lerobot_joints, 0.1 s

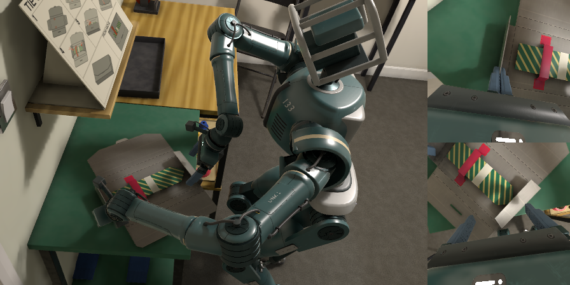R joints 115 -11 -110 104 -97 69 112, 365 118 76, 44 3 -90, 8 -100 0, 109. L joints 96 58 -113 84 -66 45 -36, 571 295 27, 34 -41 -85, -77 -63 -1, 1. Torso joints 302. Base. Camera 311 911 989, 0 -71 -71, -99 -10 10
{"right_j1.pos": 115.0, "right_j2.pos": -10.9, "right_j3.pos": -109.9, "right_j4.pos": 103.9, "right_j5.pos": -96.9, "right_j6.pos": 69.5, "right_j7.pos": 112.2, "right_grip.pos": 99, "left_j1.pos": 96.3, "left_j2.pos": 57.8, "left_j3.pos": -112.7, "left_j4.pos": 83.9, "left_j5.pos": -65.9, "left_j6.pos": 45.3, "left_j7.pos": -36.0, "left_grip.pos": 1, "t1.pos": 301.8, "forward.pos": 0.0, "left.pos": 0.0, "turn_left.pos": 0.0}

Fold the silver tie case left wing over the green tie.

{"right_j1.pos": 115.0, "right_j2.pos": -10.8, "right_j3.pos": -109.9, "right_j4.pos": 103.9, "right_j5.pos": -96.9, "right_j6.pos": 69.5, "right_j7.pos": 112.1, "right_grip.pos": 99, "left_j1.pos": 93.8, "left_j2.pos": 53.7, "left_j3.pos": -109.9, "left_j4.pos": 78.0, "left_j5.pos": -61.8, "left_j6.pos": 48.7, "left_j7.pos": -44.7, "left_grip.pos": 0, "t1.pos": 301.8, "forward.pos": 0.0, "left.pos": 0.0, "turn_left.pos": 0.0}
